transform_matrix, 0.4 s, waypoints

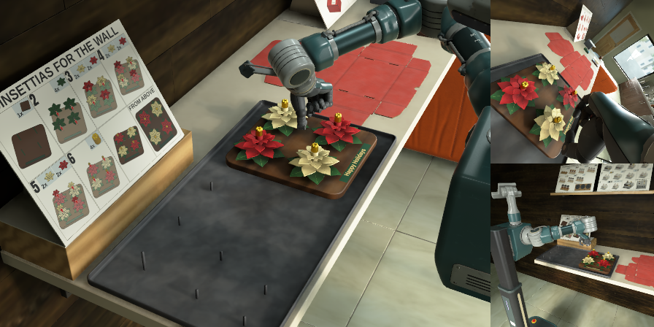R 481 -316 173, -14 -2 -99, 13 -99 1, 14, tips 17 26 106, 17 67 108, 6 43 74, -10 40 66, -21 39 59. Base. Camera 32 806 955, 38 -71 -60, -88 -47 -1
matrix: 0.982 0.131 -0.137 0.481 0.129 -0.991 -0.024 -0.316 -0.139 0.006 -0.990 0.173; gripper: 0.014; thumb: 0.017 0.026 0.106; index: 0.017 0.067 0.108; middle: 0.006 0.043 0.074; ring: -0.010 0.040 0.066; little: -0.021 0.039 0.059
base: 0.000 0.000 0.000

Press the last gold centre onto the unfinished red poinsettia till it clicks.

matrix: 0.983 0.120 -0.138 0.487 0.119 -0.993 -0.017 -0.214 -0.139 0.001 -0.990 0.177; thumb: 0.017 0.026 0.107; middle: 0.006 0.044 0.074; little: -0.021 0.039 0.060
